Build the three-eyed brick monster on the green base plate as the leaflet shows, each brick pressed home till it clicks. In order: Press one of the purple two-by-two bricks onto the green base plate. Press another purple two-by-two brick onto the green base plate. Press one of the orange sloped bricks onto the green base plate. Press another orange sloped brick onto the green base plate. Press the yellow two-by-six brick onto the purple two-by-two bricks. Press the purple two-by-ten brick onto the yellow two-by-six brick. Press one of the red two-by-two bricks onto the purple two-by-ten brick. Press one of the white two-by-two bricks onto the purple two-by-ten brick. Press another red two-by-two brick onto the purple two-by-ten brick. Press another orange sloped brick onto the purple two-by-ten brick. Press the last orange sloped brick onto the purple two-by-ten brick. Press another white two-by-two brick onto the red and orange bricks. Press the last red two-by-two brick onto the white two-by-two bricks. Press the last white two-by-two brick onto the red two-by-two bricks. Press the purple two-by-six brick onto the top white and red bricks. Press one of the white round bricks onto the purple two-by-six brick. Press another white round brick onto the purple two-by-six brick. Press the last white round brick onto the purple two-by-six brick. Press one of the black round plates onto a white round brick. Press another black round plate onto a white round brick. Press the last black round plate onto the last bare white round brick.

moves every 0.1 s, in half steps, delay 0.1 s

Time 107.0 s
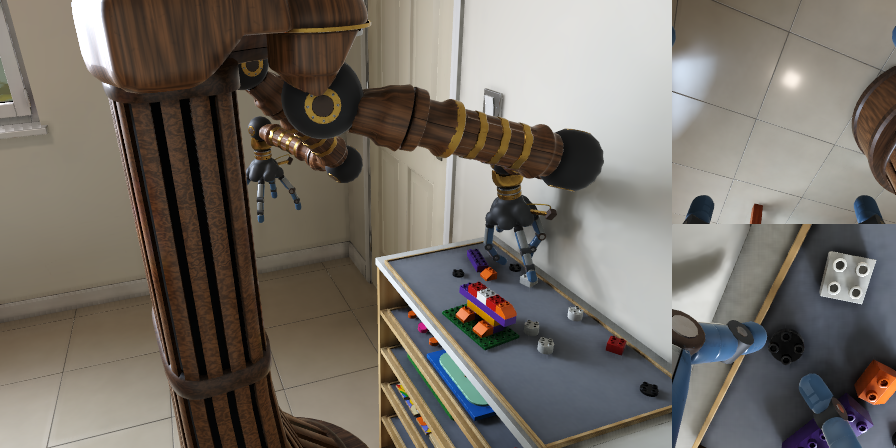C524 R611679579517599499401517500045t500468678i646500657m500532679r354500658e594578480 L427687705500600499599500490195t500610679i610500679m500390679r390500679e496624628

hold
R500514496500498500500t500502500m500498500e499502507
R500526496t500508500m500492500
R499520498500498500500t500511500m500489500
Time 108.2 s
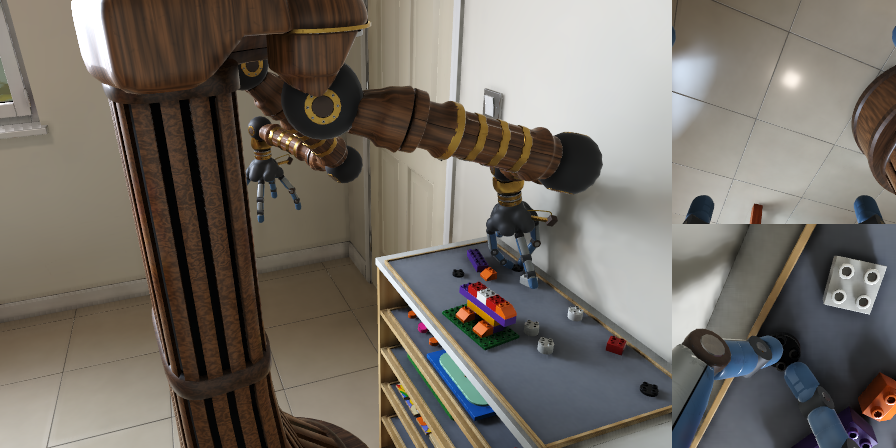C524 R611682579517599500401517498010t500485678i646500658m500514678r357500660e594579480 L427687705500600499599500490195t500610679i610500679m500390679r390500679e496625628

Ri493500506r504500504
Ri499500501r504500503
Ri501500499
Rr503500502
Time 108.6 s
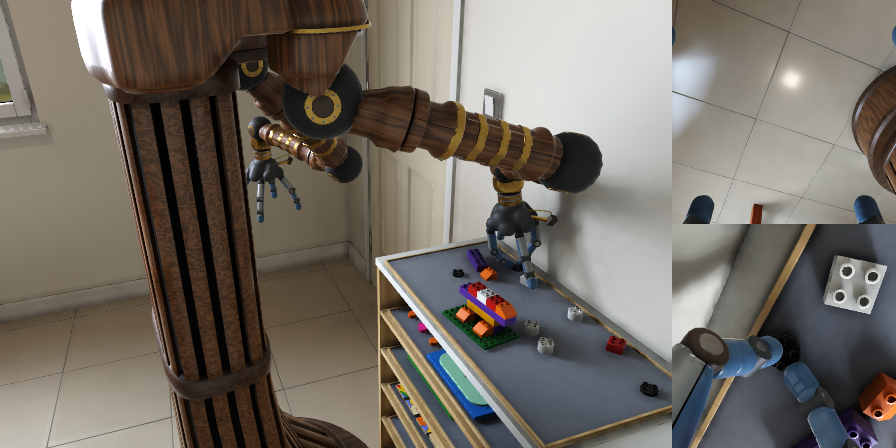C524 R611682579517599500401517498010t500484678i636500666m500514677r364500666e594579480 L427687705500600499599500490195t500610679i610500679m500390679r390500679e496625628

R498494495r504500503
R490480483i497500502r504500503
R483464466
R469456441i496500503
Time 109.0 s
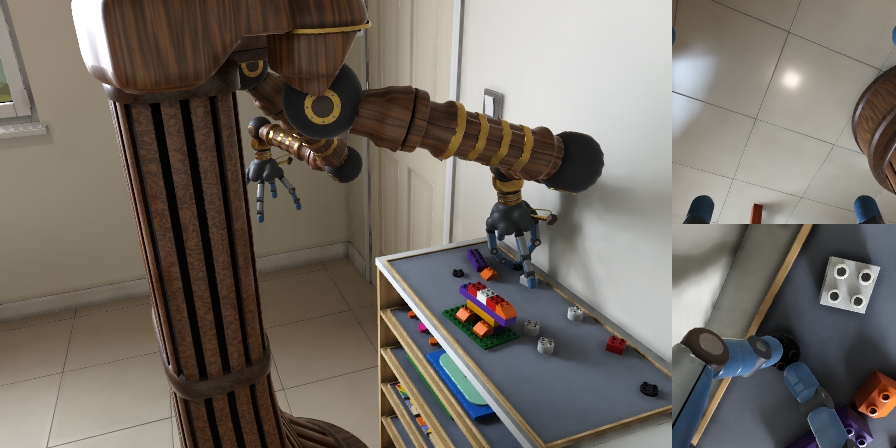C524 R610681578517599500402517498010t500484678i635500667m500514677r367500668e594578478 L427687705500600499599500490195t500610679i610500679m500390679r390500679e496625628

R458462422500502500500
R459494420e502494431
R463528427
R473542449
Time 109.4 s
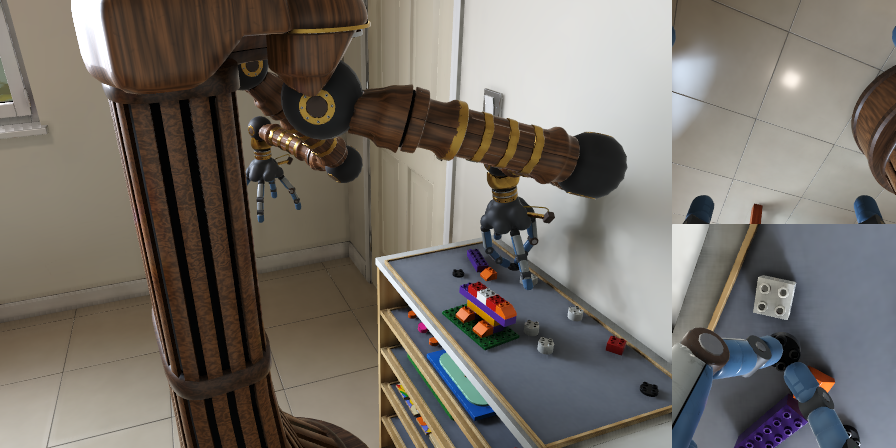C524 R602674563518598501402518499010t500484678i631500669m500514677r368500669e596575463 L427687705500600499599500490195t500610679i610500679m500390679r390500679e496624628

R483538472
R494522487
R497510493
R498502496500502500500
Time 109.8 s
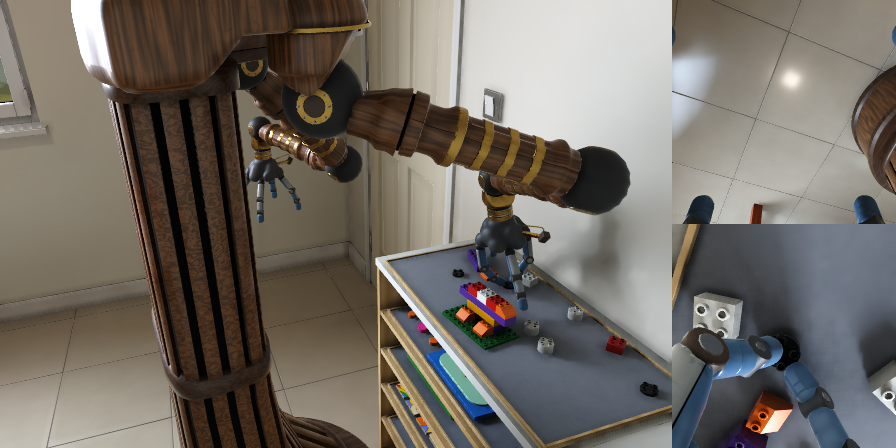C524 R598682556518598500402518499010t500484678i631500670m500514677r368500669e594579457 L427687705500600499599500490195t500610679i610500679m500390679r390500679e496624628

hold
hold
Rt500501499i502500498m500499499r498500499
Rt500494500i507500494m500507500r493500495
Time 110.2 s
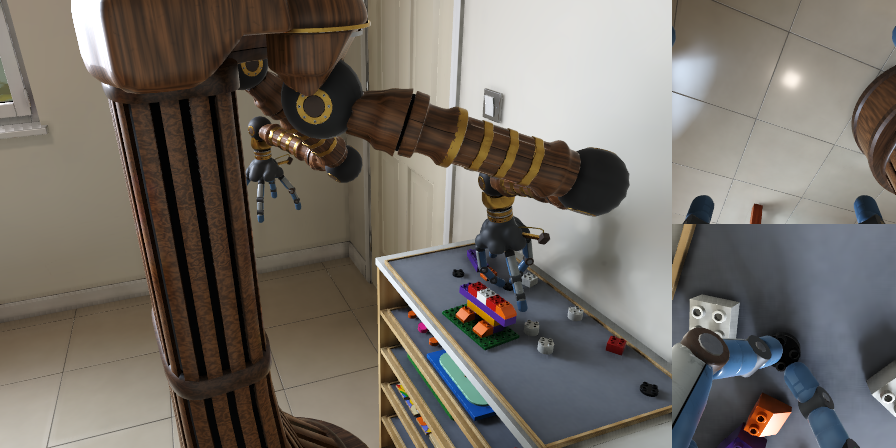C524 R598683556517598500402517500010t500484678i631500670m500514677r368500669e594579457 L427687705500600499599500490195t500610679i610500679m500390679r390500679e496624628

R499498498t500486501i511500492m500515502r491500493
Rt500484501i514500489m500517502
Rt500489501r495500496
Ri504500496r495500496
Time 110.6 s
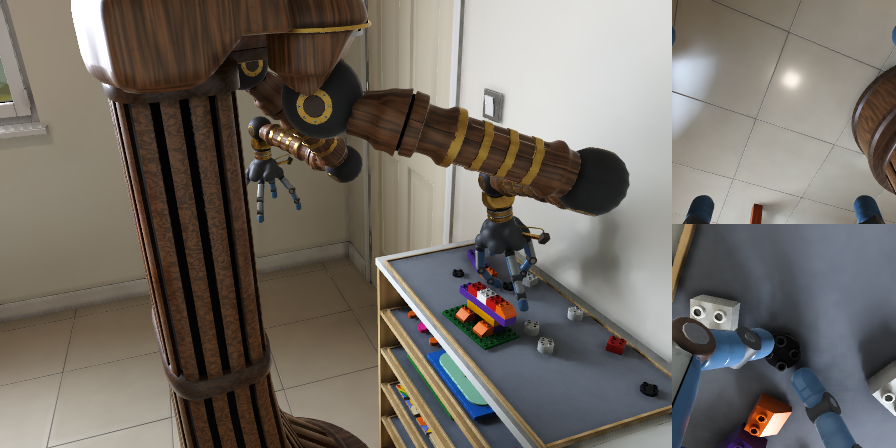C524 R598683556517598500402517500033t500473679i642500661m500526678r361500664e594579457 L427687705500600499599500490195t500610679i610500679m500390679r390500679e496624628

Rr495500496
Ri503500497r495500496
Ri503500497
R499498498
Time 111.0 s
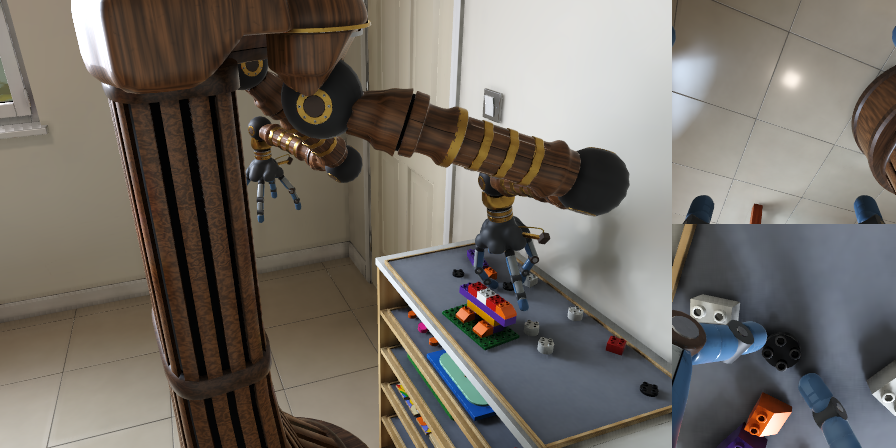C524 R598683556517598500402517500044t500468679i642500661m500532679r356500660e594579457 L427687705500600499599500490195t500610679i610500679m500390679r390500679e496624628

Rr498500498
R499496498i503500497
R498486501r497500497
R495466504
R489458525500498504500i503500497
R480462557500496511500
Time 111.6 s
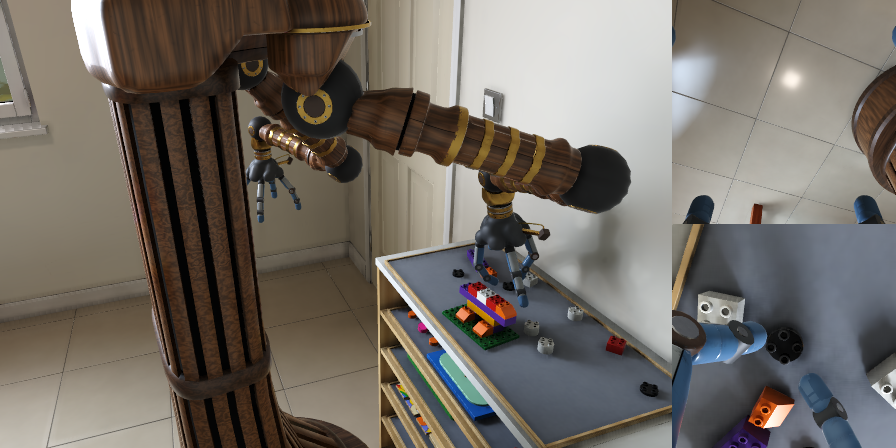C524 R598679556518598500402518500044t500468679i641500662m500532679r356500660e595577458 L427687705500600499599500490195t500610679i610500679m500390679r390500679e496624628

R473476582499494513500i503500497e503496580
R471492592499494513500i503500497e498502593
R472500589499494513500i506500495
R473506580501496513500
